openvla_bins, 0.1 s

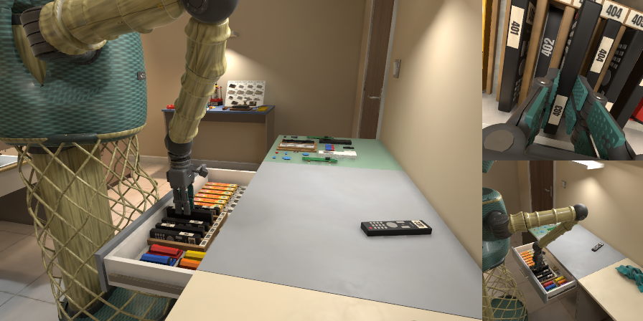R -191 159 977, 2 95 31, -26 30 -92, 20. Base. Camera 1214, -1 -95 -31

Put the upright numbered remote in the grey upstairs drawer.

128 130 129 128 128 128 25 128 128 128
